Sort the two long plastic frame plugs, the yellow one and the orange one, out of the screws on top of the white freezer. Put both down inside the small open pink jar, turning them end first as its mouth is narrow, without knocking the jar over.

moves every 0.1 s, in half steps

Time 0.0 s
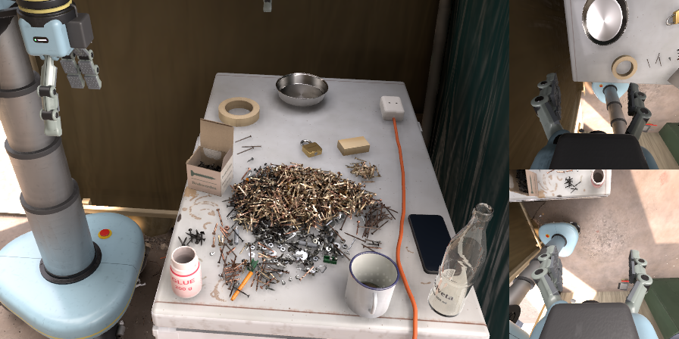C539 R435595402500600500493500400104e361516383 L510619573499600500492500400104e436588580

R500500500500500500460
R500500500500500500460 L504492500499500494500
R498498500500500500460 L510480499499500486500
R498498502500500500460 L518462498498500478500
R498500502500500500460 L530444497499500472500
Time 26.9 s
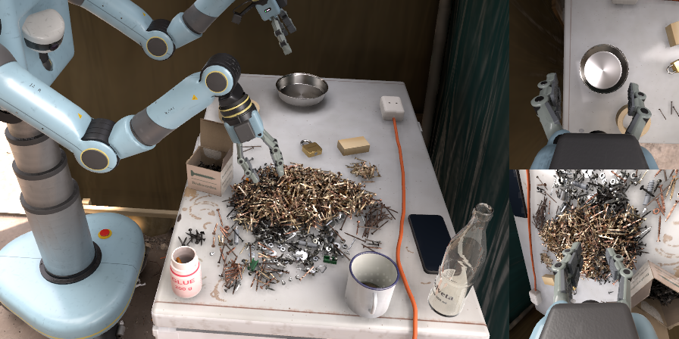C539 R510663451542590485409541491042e420658465 L526647572550587496492500400104e436649579

R524524523529514507500
R515518512525512507500
R506510503516508504500
hold
hold
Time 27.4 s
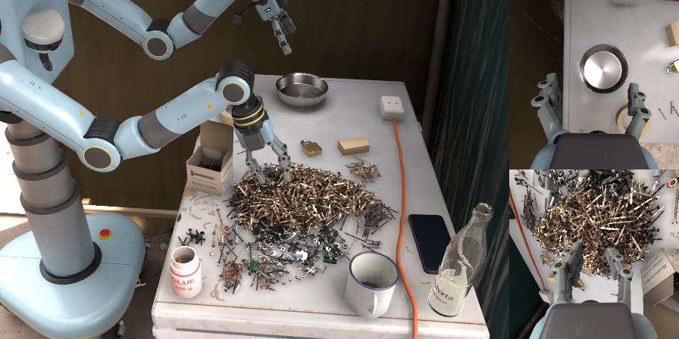C539 R513666453537593496407537504042e423654462 L526647572550587496492500400104e436649580

hold
hold
hold
hold
hold
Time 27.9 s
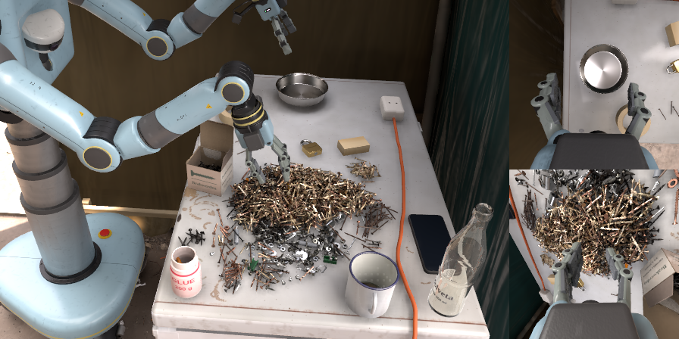C539 R513666453537593496407537504042e423654461 L526647572550587496492500400104e436649580

hold
hold
hold
hold
hold
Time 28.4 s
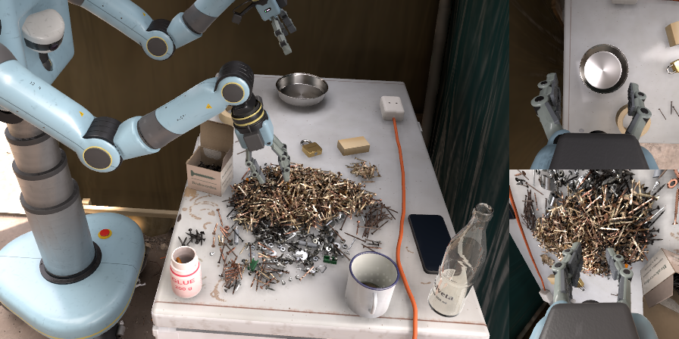C539 R513666453537593496407537504042e423654461 L526647572550587496492500400104e436649580

hold
hold
hold
hold
hold
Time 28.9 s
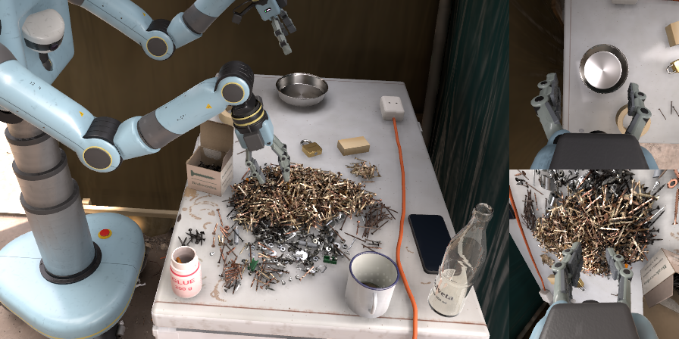C539 R513666453537593496407537504042e423654461 L526647572550587496492500400104e436649580

hold
hold
hold
hold
hold
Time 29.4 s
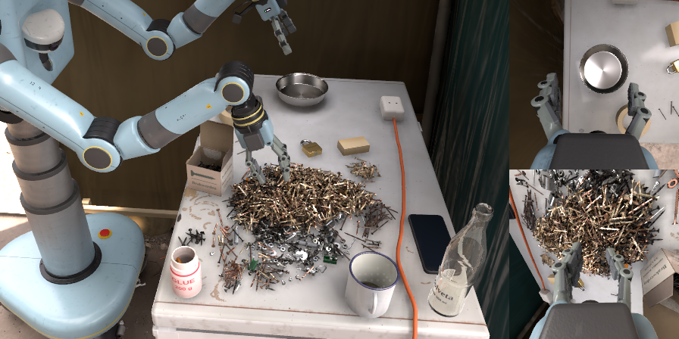C539 R513666453537593496407537504042e423654461 L526647572550587496492500400104e436649580

hold
hold
hold
hold
hold
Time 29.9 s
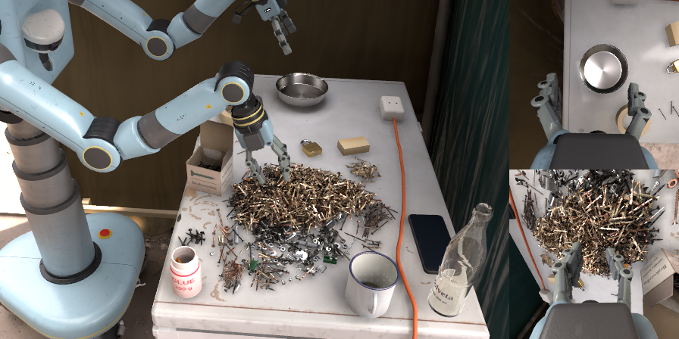C539 R513666453537593496407537504042e423654461 L526647572550587496492500400104e436649580

hold
hold
hold
hold
hold
